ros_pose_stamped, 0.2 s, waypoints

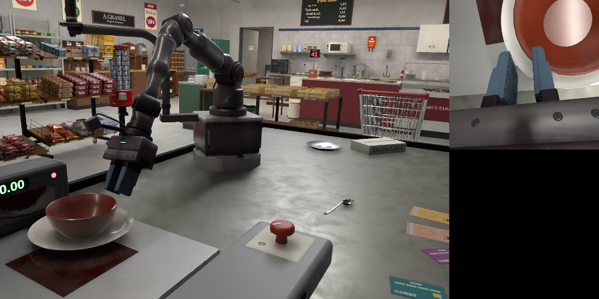R 470 -390 98, 42 -37 -83, -76 -64 -10, 20. Camera 1189 -414 360, -92 31 -25, 32 95 3
pose: {position: {x: 0.4696, y: -0.3905, z: 0.0985}, orientation: {x: 0.859, y: -0.418, z: 0.284, w: 0.078}}
gripper: {position: 0.0200}

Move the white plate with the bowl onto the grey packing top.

pose: {position: {x: 0.4535, y: -0.3885, z: 0.0962}, orientation: {x: 0.823, y: -0.472, z: 0.312, w: 0.039}}
